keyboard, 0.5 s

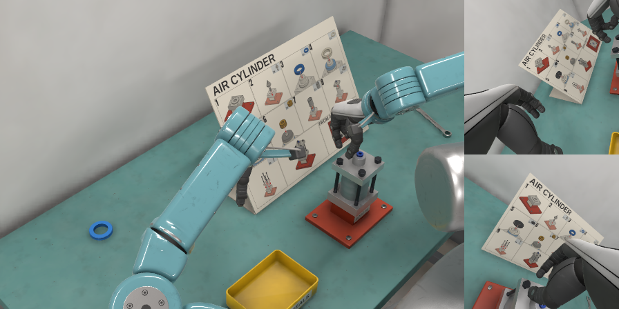R 224 810 947, 0 100 -1, -44 1 90, 9, tips 15 30 124, 15 64 125, 7 43 74. L 6 774 806, 0 100 0, 27 0 -96, 63, tips 15 -8 125, 21 -86 126, 4 -86 126. Base. Camera 1005, 0 66 75, 100 0 0

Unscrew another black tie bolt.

R> a1 f20 w1 e60
